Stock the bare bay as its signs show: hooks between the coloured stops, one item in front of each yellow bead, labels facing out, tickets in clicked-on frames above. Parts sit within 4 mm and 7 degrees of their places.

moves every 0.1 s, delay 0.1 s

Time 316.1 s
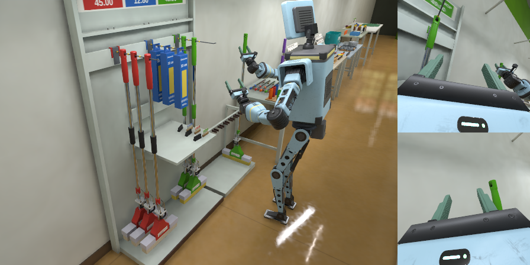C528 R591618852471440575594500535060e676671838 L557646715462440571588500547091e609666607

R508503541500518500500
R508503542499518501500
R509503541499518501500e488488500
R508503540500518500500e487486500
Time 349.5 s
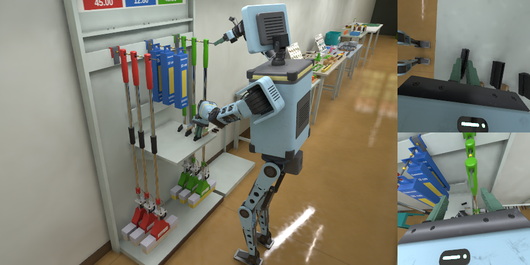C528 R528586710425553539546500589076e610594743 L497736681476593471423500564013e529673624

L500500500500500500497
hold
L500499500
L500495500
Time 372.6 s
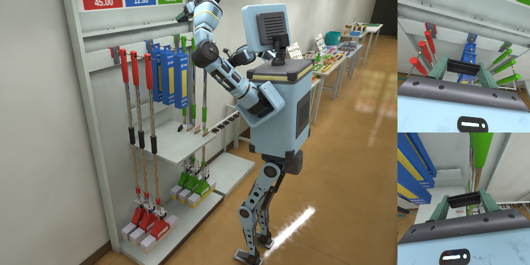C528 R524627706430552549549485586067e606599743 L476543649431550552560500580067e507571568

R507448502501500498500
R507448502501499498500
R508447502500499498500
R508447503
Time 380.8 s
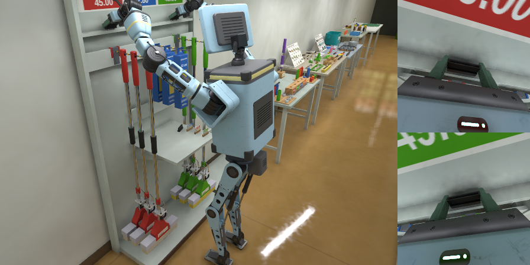C528 R456553768428545552558499581067e553579729 L378552656426546550556500583067e448580581

R501507500499500499500 L500507500
R500508500 L500508500499500499500
R500510500498500498500 L500510500498500498500
R499513500498500497500 L500513500498500497500
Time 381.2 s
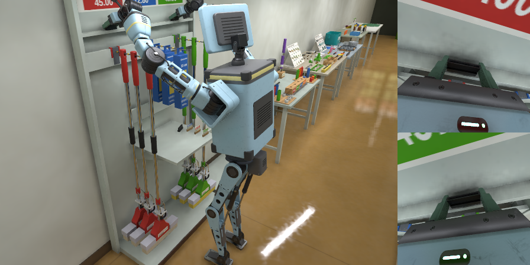C528 R456555768427545552558499582067e554580730 L378554656426545551556500583067e447581580

R500513500
R500513500498500496500 L500514500497500496500
hold
hold
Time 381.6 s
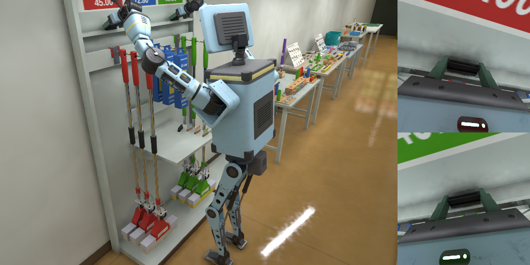C528 R456555768427545552558499582067e553581730 L378554656427545551557499582067e447581580

R500510500498500497500 L500510500497500497500
R500506500499500498500 L501506500498500498500
R500503500 L501502500499500499500
R501499499500500499500 L501499500
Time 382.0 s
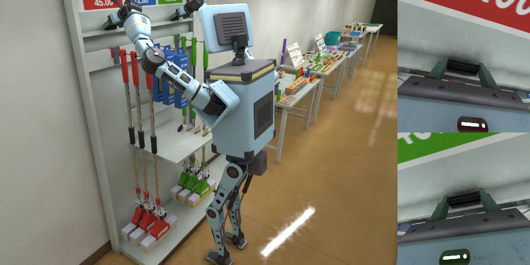C528 R456555768427545552558499582067e553581730 L378554656426545551557499582067e447581580

L501498499
L501498499499500500500
R501498499
hold
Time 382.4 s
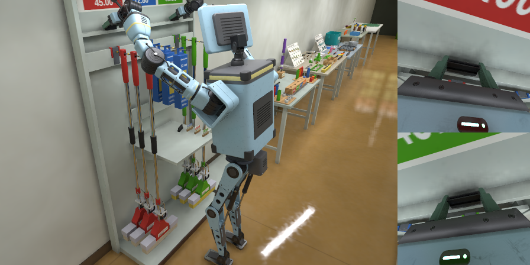C528 R456555768428545552558499582067e553581730 L378554656427545551557500582067e447581580

hold
R501499499500500500510 L501498500500500500510
R501499499500500500509 L501498500500500500509
hold
R497508502
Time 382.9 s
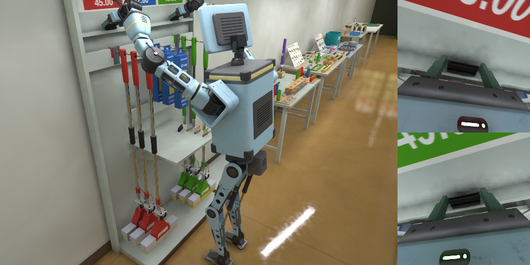C528 R456553767427544552558500582076e554580730 L378551656426544551557499582076e448580580

R496507503 L496507502
R501502499 L502502498
R509498493 L510498493
R518494485 L520494488
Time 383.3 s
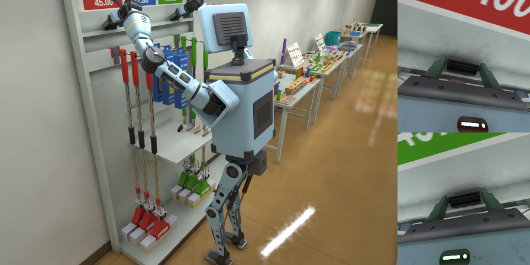C528 R456554767428546552558499582076e554580730 L378553656427545551557500582076e447581579

R523492478 L528493486499500500500
R523491470499499499500 L537492490499501499500
R521491462499498498500 L544491494499502498500e506489485
R519489456499497498500 L549490497498502498500e509487489
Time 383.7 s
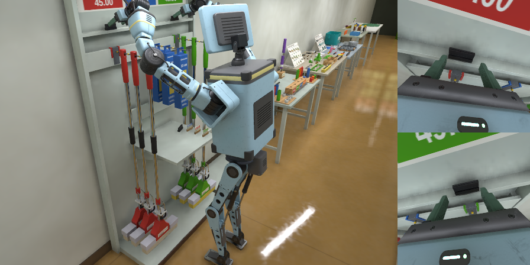C528 R465551757427546551557499582076e561579733 L390549651427545551557500582076e447580572

R519489452498497498500 L552490498498502498500
R518489453498498498500e508486491 L551491500498503498500
R516490457498498498500 L547491501499503498500
R512492467 L536494500
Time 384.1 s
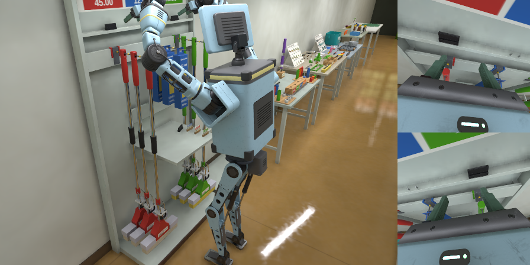C528 R474545738427548548555500584076e565574730 L412545650430548553560500580076e451574569

R508494478499498499500 L524495500499501499500
R503498491 L510498501
L502500501
R499501501
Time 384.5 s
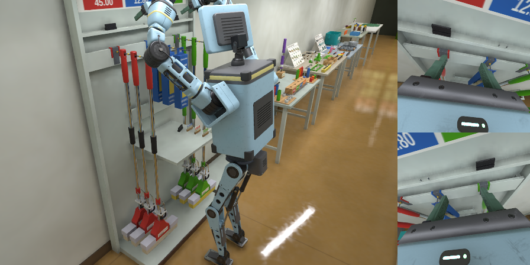C528 R478543727426550546553500585076e566571728 L424542650431550553561500579076e453571570

hold
L500500500
B498497498
B493492494
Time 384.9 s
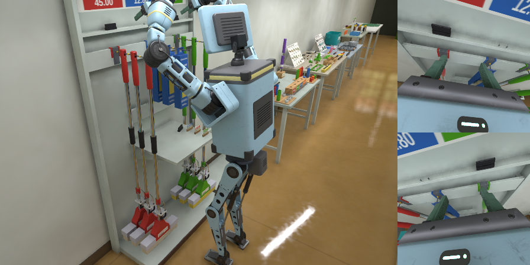C528 R478543727426550546553500585076e566571728 L424543650432550553561500579076e453571569

B489487490
B484482487
B480478483
B477474480
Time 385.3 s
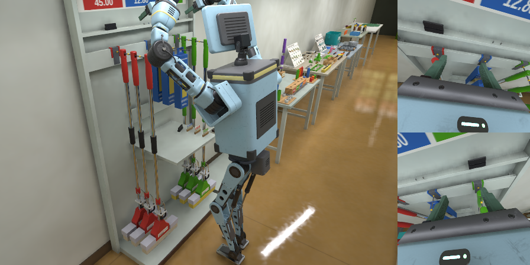C528 R484543730428550547554500584076e575571729 L429543654433550555563500578076e459571574

B474471477
B472468475
B470466474
B468464473
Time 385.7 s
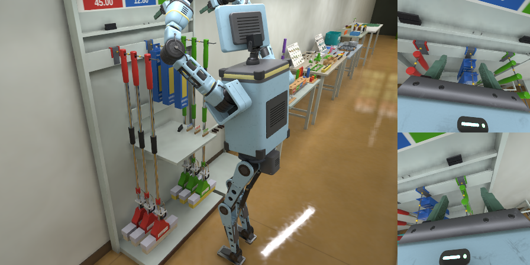C528 R511543739431550552560500580076e599571731 L450543667437550559569500573076e472572584

B468464473
B468465473
B470467474
B472469475
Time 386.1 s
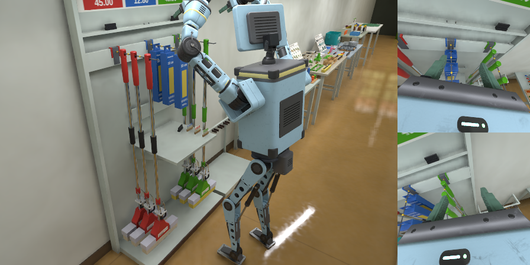C528 R543543747435550558567500574076e629571731 L476542680442550564574500567076e490571595

B475471477
B477474480
B481478483
B485484487
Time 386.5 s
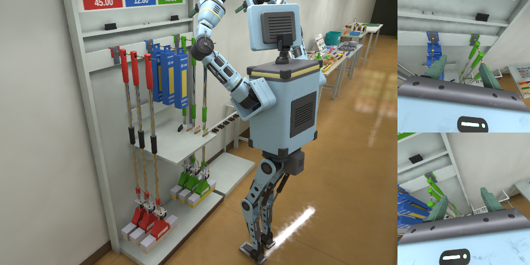C528 R568543751440550562572500570076e653571729 L497543689447550568579500561076e505571604

B489488491
B494493495
hold
hold
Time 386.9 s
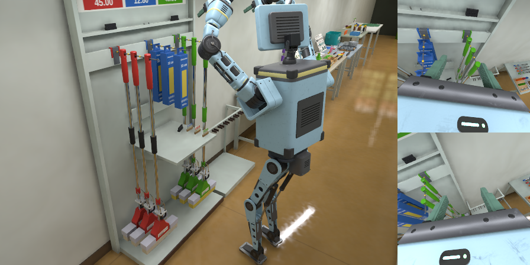C528 R580543752442550564574500567076e664571728 L507543692449550570581500559076e512572607

hold
hold
R502499499
hold
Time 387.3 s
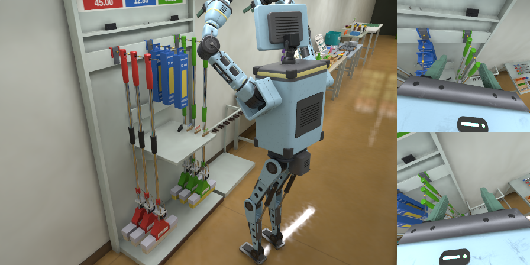C528 R579543752442550564574500567076e664571728 L505543692449550570581500559076e512572607

hold
hold
hold
hold
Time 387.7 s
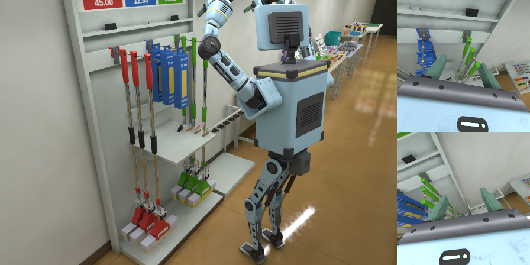C528 R579543752442550564574500567076e664571728 L506543692449550570581500559076e512571607

L503507501500501500500
L506517503501502499500
L509531506501504498500
L512541507501506497500
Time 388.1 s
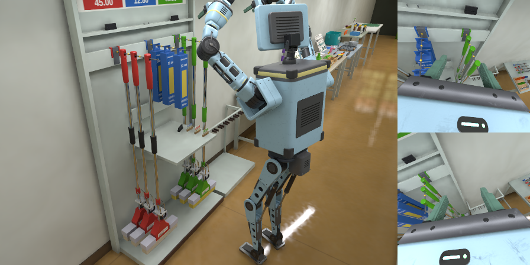C528 R579543752442550564574500567076e664571728 L507546693450550571582499558076e510573606

L514547508501507497500
L516549509502508497500
L517549509502508497500e483526493
L516550509501507497500e486523493
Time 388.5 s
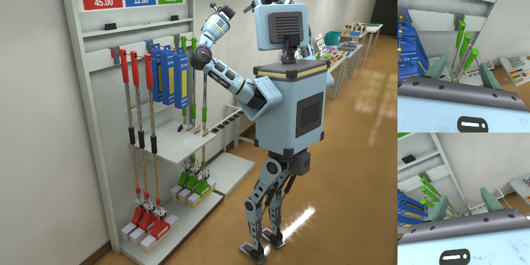C528 R579543752442550564574500567076e664571728 L513566696459550577587495549076e502585604

L514550508500506496500
L513552507499504495500
L511551505499502495500
L509552504498500495500
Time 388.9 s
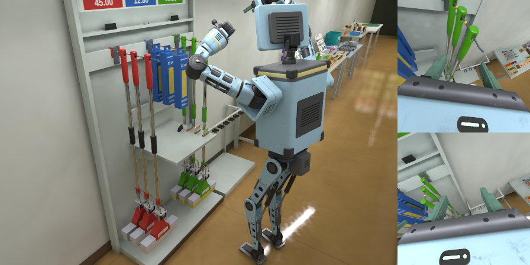C528 R579543752442550564574500567076e664571728 L520588700469551580590490542076e496595602

L508553503497500495500
L508553503497499495500
L507553503497499495500
L508553503497499495500e496520503
